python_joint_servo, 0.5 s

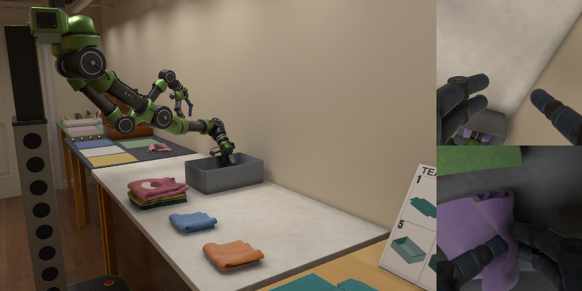R joints -15 47 34 -50 -92 -61, 729 -171 45, 19 -20 -96, 13 98 -17, 0, tips 0 -9 141, 12 7 144, -12 10 145. L joints 1 32 107 -7 -94 -159, 664 221 286, 14 -14 -98, 93 36 8, 41, tips 0 30 146, 12 -28 147, -12 -29 147. Torso joints 624. Base. Camera -137 -1642 538, 46 86 -21, 88 -48 -3
right.servo_j([-0.258, 0.823, 0.597, -0.876, -1.613, -1.066])
right.gripper.move(0.000)
right.move_thumb(0.000, -0.009, 0.141)
right.move_index(0.012, 0.007, 0.144)
right.move_middle(-0.012, 0.010, 0.145)
left.servo_j([0.010, 0.555, 1.873, -0.116, -1.632, -2.783])
left.gripper.move(0.041)
left.move_thumb(0.000, 0.030, 0.146)
left.move_index(0.012, -0.028, 0.147)
left.move_middle(-0.012, -0.029, 0.147)
torso.move(0.624)
base.move(0.000, 0.000, 0.000)

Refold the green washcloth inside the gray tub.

right.servo_j([-0.257, 0.825, 0.583, -0.875, -1.605, -1.056])
right.move_thumb(0.000, -0.013, 0.144)
right.move_index(0.012, 0.013, 0.145)
right.move_middle(-0.012, 0.013, 0.145)
left.move_index(0.012, -0.027, 0.147)
